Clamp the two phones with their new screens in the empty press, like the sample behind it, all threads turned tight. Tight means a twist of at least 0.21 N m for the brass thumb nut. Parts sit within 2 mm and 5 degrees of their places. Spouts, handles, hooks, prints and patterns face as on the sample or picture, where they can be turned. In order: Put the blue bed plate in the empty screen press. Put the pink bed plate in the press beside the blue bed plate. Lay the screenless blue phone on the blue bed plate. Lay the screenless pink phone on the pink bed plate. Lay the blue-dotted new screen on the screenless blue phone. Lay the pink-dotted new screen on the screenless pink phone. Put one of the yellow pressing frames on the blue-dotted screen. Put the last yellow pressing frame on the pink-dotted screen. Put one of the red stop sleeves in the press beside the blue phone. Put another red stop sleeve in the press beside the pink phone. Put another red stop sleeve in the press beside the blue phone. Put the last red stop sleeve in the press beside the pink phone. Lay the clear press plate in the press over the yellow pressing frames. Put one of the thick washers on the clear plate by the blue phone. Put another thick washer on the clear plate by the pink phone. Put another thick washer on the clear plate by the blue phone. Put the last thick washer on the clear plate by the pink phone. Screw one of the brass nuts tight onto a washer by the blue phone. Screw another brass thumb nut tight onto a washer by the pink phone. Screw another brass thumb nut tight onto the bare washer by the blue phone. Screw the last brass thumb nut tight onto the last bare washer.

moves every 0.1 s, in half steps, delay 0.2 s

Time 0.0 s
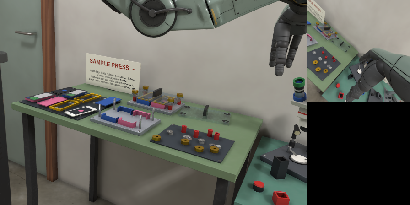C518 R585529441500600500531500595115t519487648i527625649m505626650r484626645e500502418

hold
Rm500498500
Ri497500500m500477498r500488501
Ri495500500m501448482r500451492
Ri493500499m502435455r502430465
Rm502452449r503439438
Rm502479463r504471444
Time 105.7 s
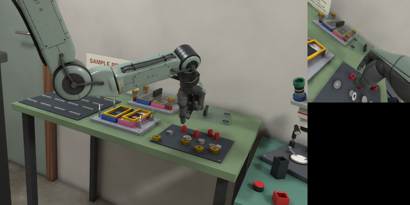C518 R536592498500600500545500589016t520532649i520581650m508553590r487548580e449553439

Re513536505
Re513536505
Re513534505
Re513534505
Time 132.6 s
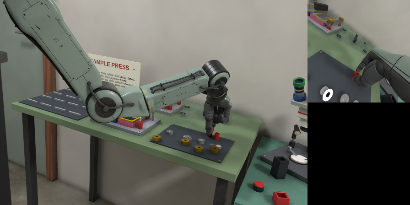C518 R560600494501600502549498587005t520538649i522571651m508552589r487548580e469565442

Rt500507499i501493499r500500496
Rt500507499m500500496r500500497
Rm500500496r500500497
Rm500500496r500500497
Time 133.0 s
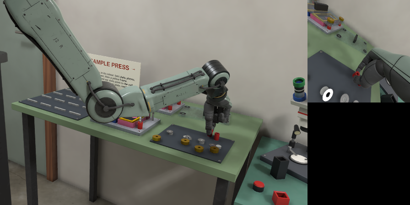C518 R560600494501600502549498587004t520539649i521570651m508552585r487548575e469565442

Rm500500496r500501497
R500492500
R500478500m500501497r500501498
R498468500
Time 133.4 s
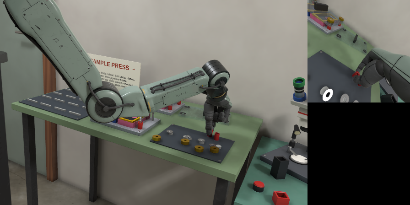C518 R560600494500600502549498587004t520538649i521570651m508553580r487549572e469565442

R492466501r500501498
R482468504
R471472507500502500500
R449476512
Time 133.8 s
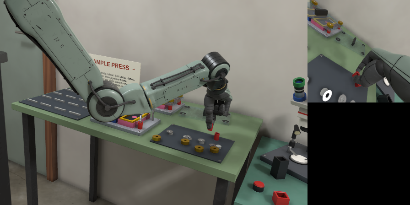C518 R559593495501600502549498587004t520538649i521570651m508554578r487550570e470564442

R425478516
R409482518
R404484521
R402484521
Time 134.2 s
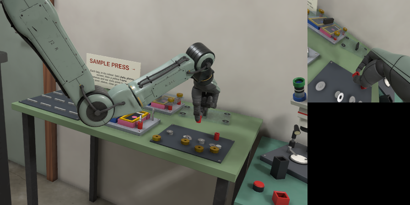C518 R546588497502600502550497587004t520539649i521570651m508554578r487550569e463568442

R400484521
R400486521500502502500
R400488521
R400490521
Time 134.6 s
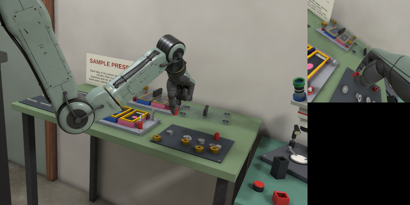C518 R524584501502600502550497586004t520539649i521570651m508554578r487550569e449575441

R400494523
R400496523
R400498521500500502500
R400498521
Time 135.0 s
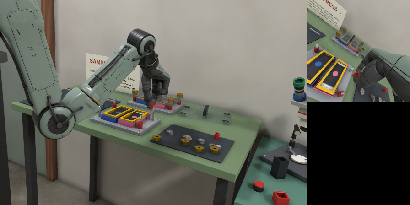C518 R498582506502600502551497586004t520539649i521570651m508554578r487550569e432580438

R400500521500502502500
R402500521
R402500521
R406502520
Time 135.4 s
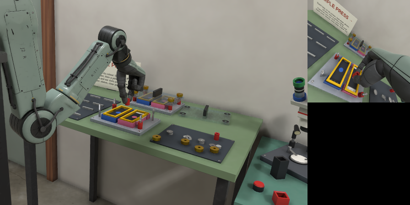C518 R479582510502600502552497585004t520539649i521570651m508554578r487550569e423581434

R414502519
R433504515500500502500
R461512508
R482512504
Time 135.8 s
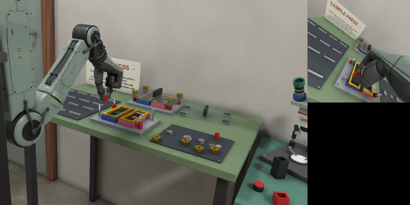C518 R458582514502600502552497585004t520539649i521570651m508554578r487550569e416582428

R494506501
R498502500
hold
hold
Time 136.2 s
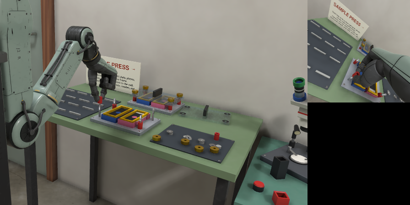C518 R454584515501600502552498585004t520539649i521570651m508554578r487550569e415582425

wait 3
R502502502
R502506502
R502510500
R500516500
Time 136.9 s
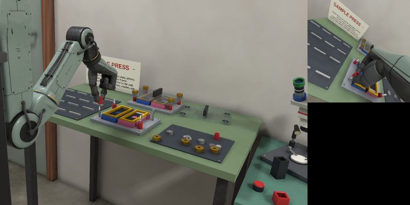C518 R455584515501600502552498585004t520539649i521570651m508554578r487550569e415582425

R500524500
R500534500
R500540500
R500542500
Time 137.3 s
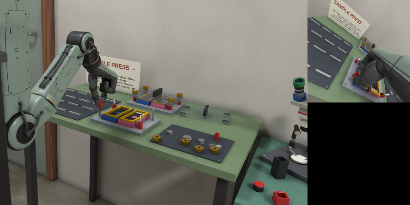C518 R455589515501600502552498585004t520538649i521570651m508554578r487550569e414582423

R500536498
R500526500
R500514500
hold
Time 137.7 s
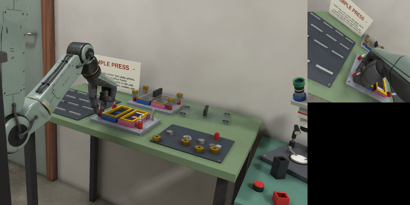C518 R455597515501600502552498585004t520538649i521570651m508554578r487550569e411581417

hold
Rt500503499i500497499
Rt499500500i500499500
Rt500499500i500501500
hold
Rt500499500i500501500
Rt500499500i500502500
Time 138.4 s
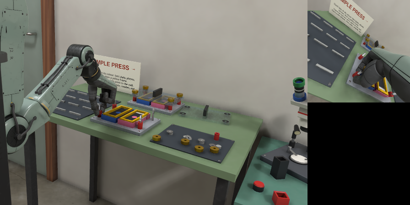C518 R455598515501600502552498585006t519537649i521571651m508554578r487550569e411581416

Rt500495500i499506500m500500501r500500501
Rt500494500i499508500m500500502r500499505
Rt500496500m500497505r500499507
Rt500500499m500498506r500499507
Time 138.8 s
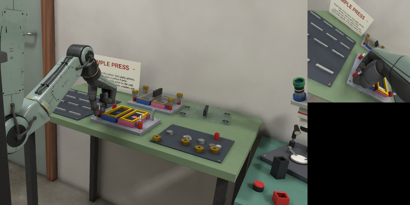C518 R455598515501600502552498585013t519533649i521576651m508554579r487550570e411581416

Ri500500499m500500504r500499506
Rt500502500m500500503
R500490500m500500503
R500472500m500500503
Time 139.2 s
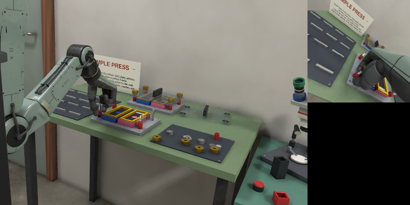C518 R455598515501600502552498585014t519533648i521579650m508552584r487549578e411581416

R500456500m500500503
R504446500m500501502
R520450496m500501502
R541464489
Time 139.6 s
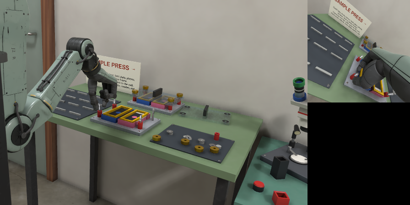C518 R455591515501600502552497585012t519534649i521579650m508551588r487548579e412581419

R565478483t500498500i499502500
R584490479
R596498475
R600500473
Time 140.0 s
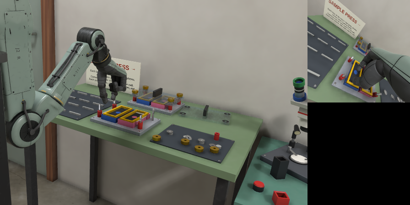C518 R466584512501600502552498585014t519533649i520580650m508552589r487548579e416582427

R600500473500498498500
R600500473
R600500473
R602502473
